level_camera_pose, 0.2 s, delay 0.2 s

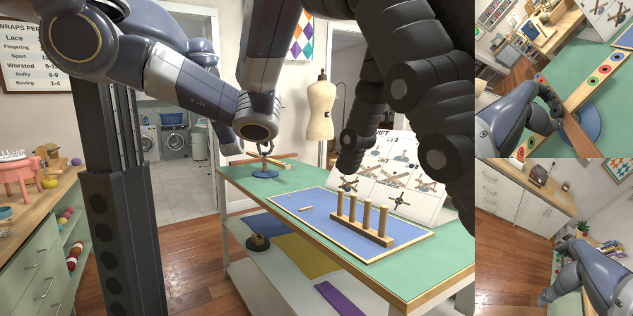R 91 42 109, 2 100 1, 15 0 -99, 96, tips 15 -12 123, 21 106 124, 4 106 125, -13 107 122, -28 104 102. L 141 247 1213, 0 100 0, -98 0 -19, 29, tips 14 -24 124, 24 -68 125, 6 -68 125, -10 -43 56, -22 -42 51. Base. Camera 375, -1 22 98, 100 4 0
R523511277502600501515500401096t500500500i500500500m500500500r500500500l500500500 L535562553500600500402500481029t500500500i500500500m500500500r500500500l500500500 B500500500

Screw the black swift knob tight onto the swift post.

L535562553500600500445500416034t501502500i500498500m500497500r500503503l501502504
